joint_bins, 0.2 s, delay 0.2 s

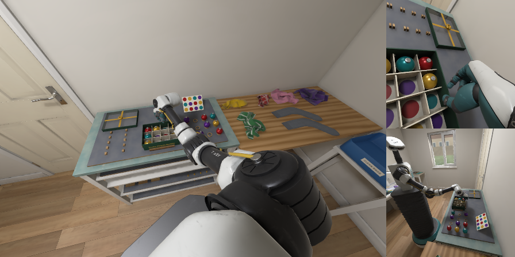R joints 40 12 61 24 -67 -25, 637 -304 104, 1 0 -100, 96 30 1, 7, tips 15 31 124, 15 63 125, 7 44 67, -10 41 59, -22 41 54. Torso joints 447. Base. Head -42 49. Camera 51 -55 717, 49 -44 -75, -67 -74 0

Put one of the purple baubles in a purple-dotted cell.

123 144 128 140 131 132 21 128 128 128 128 128 128 128 128 129 128 128 130 128 127 130 128 128 128 128 128 128
